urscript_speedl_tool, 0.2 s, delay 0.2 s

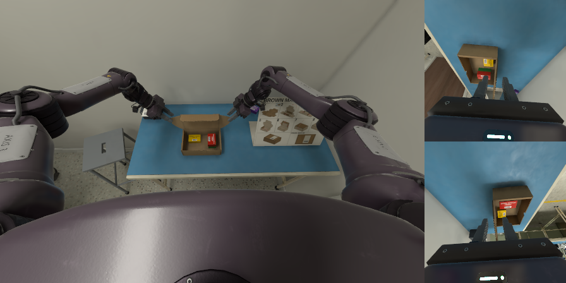R 95 603 478, -54 84 -2, 3 0 -100, 32. L -222 603 472, 54 84 0, -1 0 100, 31. Base. Camera 796, 0 88 48, 100 0 0

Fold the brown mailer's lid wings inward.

speedl(in_tool([-0.002, -0.001, 0.008, 0.00, 0.00, 0.00]), a=5) # right
rq_move(181) # right
speedl(in_tool([0.001, 0.001, 0.004, 0.00, 0.00, 0.00]), a=5) # left
rq_move(182) # left
set_base([0.000, 0.000, 0.00])
